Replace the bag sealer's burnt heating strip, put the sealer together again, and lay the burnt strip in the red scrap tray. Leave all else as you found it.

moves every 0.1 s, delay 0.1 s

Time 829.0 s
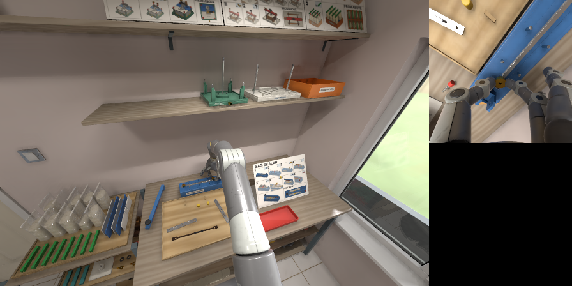C532 R498699444497600501421497562017t500479675i530596676m500519677r470596676e515588355

R500501499
hold
hold
R500501499500522500500
R500501499500543500500t500515494i500499500m500475489r500499500
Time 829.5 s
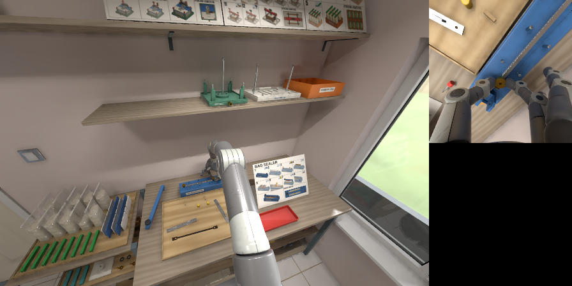C532 R498699445497600501425497565017t500479675i530596676m500519677r470596676e515588356

R499501499500550500500
R499501500500552500500
R499501500500552500500
R499501500500550500500t500513495m500478491
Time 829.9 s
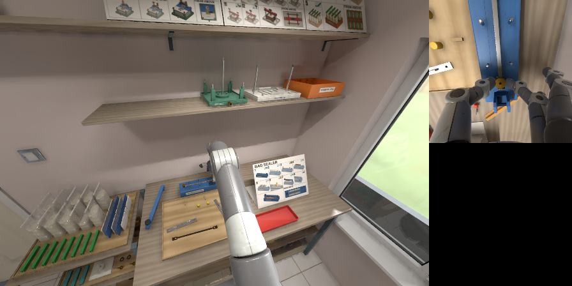C532 R498699445499600503492497600017t500479675i530595676m500519677r470594676e509587354

R499501500500534500500t500506498m500490497
R499501500500513500500t500499500m500500501
R499501500499502500500t500498500m500502500
R499500500497498500500t500498500m500502500
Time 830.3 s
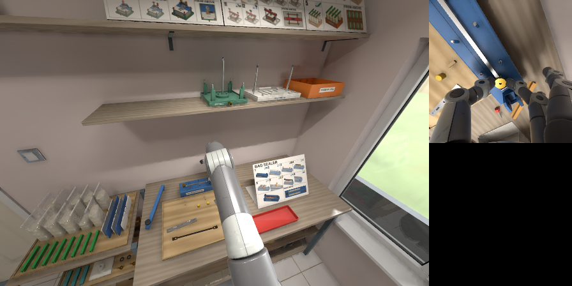C532 R498699445500600503533497594019t500477675i530595676m500520678r470595676e504587353

R499500501497483500500m500501499
R499500500499462500500
R500499500500451500500
R501499500500449500500
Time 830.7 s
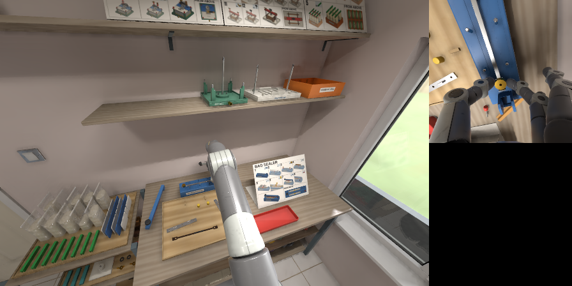C532 R497699444500600500494500600023t500476675i530595676m500523677r470595676e507589354

R500500500500449500500
R500500500500449500500
R501499500500461500500t500499501i500530481m500501501r500530481
R500500500500483500500t500504499i500527483m500493498r500528483
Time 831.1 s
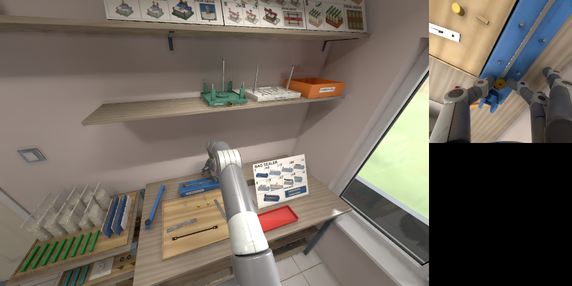C532 R497699444500600500426500567023t500475675i530596676m500522677r470596676e512589356

R500500500500510500500t500511496i500515491m500482493r500515491
R499500500500535500500t500518493i500495503m500472488r500494504
R500500500500548500500i500492506m500475489r500492506
R500499500500552500500t500517494i500492506r500492505
